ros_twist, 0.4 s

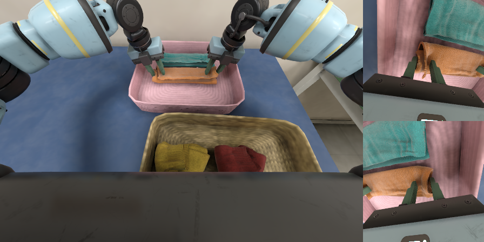R 630 -125 36, 10 23 -97, 2 -97 -23, 33. L 628 97 36, 11 -22 -97, 0 -97 22, 33. Base. Head 0 61. Camera 214 0 373, 48 0 -88, 0 -100 0

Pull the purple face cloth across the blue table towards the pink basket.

right_twist: {linear: {x: 0.000, y: -0.036, z: 0.005}, angular: {x: 0.00, y: 0.00, z: 0.00}}
right_gripper: {position: 0.036}
left_twist: {linear: {x: 0.000, y: 0.037, z: 0.005}, angular: {x: 0.00, y: 0.00, z: 0.00}}
left_gripper: {position: 0.036}
cmd_vel: {linear: {x: 0.000, y: 0.000}, angular: {z: 0.000}}
head: {pan: 0.00, tilt: 0.00}
